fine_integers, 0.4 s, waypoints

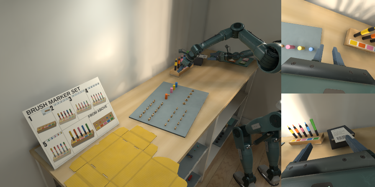R 654 209 108, 67 72 -18, 73 -68 0, 110. L 449 598 121, 39 32 -87, 64 -77 0, 30. Base. Camera -836 1264 795, 82 -23 -53, -27 -96 0
65350,20916,10807,-19137,-8338,-15956,11000,44862,59751,12096,-27084,-9722,-7253,2998,0,0,0

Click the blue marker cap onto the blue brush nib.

65377,20947,10802,-19141,-8333,-15955,11000,39369,64044,7379,-26478,-10854,-7075,2925,0,0,0
